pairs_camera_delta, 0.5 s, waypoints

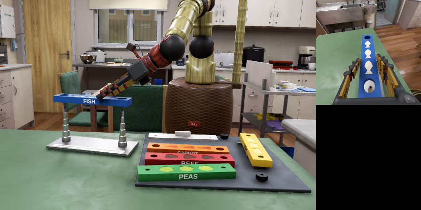R -179 -38 980, -81 52 28, 21 -18 96, 55. Base. Camera 363, 3 -98 -20

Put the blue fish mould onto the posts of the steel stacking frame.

position x=-1 y=+95 z=+20 rotation rx=+0.1 ry=-0.5 rz=-0.1 grip=-11 | base forward=+0 left=+0 turn_left=+0.0
